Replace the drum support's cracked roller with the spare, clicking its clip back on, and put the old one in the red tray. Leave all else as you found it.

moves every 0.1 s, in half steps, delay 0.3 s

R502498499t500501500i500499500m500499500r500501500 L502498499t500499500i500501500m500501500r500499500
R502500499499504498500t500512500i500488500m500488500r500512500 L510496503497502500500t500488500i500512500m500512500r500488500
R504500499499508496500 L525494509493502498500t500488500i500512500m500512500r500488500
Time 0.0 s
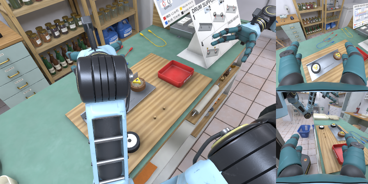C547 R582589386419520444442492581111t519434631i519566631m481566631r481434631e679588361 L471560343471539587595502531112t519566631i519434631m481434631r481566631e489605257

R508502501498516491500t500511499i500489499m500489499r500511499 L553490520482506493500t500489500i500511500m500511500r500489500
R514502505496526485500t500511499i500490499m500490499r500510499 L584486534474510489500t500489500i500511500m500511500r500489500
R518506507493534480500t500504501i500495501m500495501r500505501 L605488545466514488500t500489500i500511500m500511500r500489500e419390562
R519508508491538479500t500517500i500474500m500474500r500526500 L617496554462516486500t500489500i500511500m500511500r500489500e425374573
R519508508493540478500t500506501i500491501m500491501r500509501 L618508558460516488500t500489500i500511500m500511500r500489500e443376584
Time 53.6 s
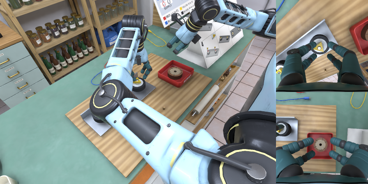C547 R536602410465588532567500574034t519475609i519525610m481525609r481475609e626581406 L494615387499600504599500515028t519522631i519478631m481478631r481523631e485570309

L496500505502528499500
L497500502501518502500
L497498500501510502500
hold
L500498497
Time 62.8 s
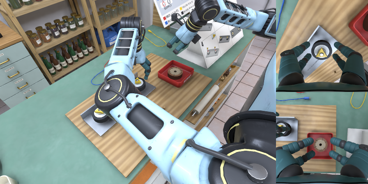C547 R537602410465588532567500574034t519475609i519525610m481525609r481475609e626581406 L493614390500600506600500493060t518538631i519462631m481462631r481538631e485569309

L480458415540482500500e433542380
L480460415540482500500e446538380
L482462418538482501500
L484470434531486501500
L491478452523490500500
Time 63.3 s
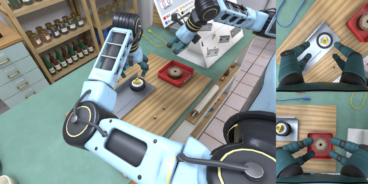C547 R536602410465588532567500574034t519475609i519525610m481525609r481475609e626581406 L489603377497595530600501504060t518538631i519462631m481462631r481538631e470575287

L495488471512494499500
hold
hold
hold
hold
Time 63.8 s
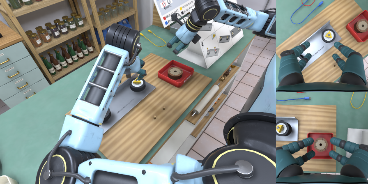C547 R536602410465588532567500574034t519475609i519525610m481525609r481475609e626581406 L486597366494588547599501512060t518538631i519462631m481462631r481538631e466578273

hold
hold
hold
hold
hold
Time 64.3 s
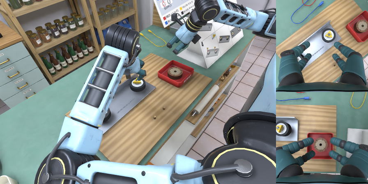C547 R536602410465588532567500574034t519475609i519525610m481525609r481475609e626581406 L486597366494588547599500513060t518538631i519462631m481462631r481538631e466578273

hold
hold
hold
hold
hold
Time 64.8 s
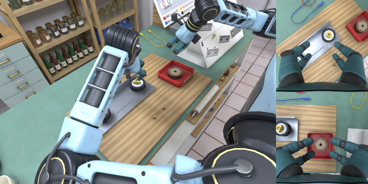C547 R536602410465588532567500574034t519475609i519525610m481525609r481475609e626581406 L486597366494588547599500513060t518538631i519462631m481462631r481538631e466578273

done
